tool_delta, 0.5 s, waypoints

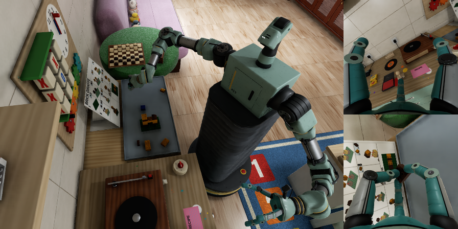R -242 993 993, -52 73 45, 54 69 -48, 19, tips 0 -12 140, 21 4 143, -20 4 143. L 314 791 167, -100 7 -5, -5 -3 100, 142, tips 0 82 147, 71 -41 147, -71 -41 147. Base. Camera 1138, 3 80 60, 100 -3 0

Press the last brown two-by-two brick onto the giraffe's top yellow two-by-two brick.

R429603381500449446485t500512492i467489480m532489479 L500500500500500500500 B500500500
